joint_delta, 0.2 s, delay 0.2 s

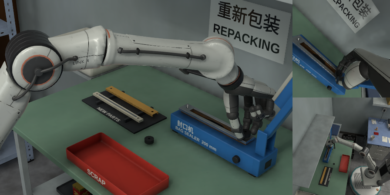R joints 34 30 73 2 46 -47, 706 -392 100, 0 -15 -99, 98 -17 2, 24, tips 21 44 177, 34 90 178, 9 89 178, -14 57 94, -30 56 85. Torso joints 337. Base. Camera -336 -787 791, 72 50 -48, 57 -82 0

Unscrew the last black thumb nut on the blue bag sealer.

R500500500500500500482t502522493i498489496m500490495r500501497l501500496
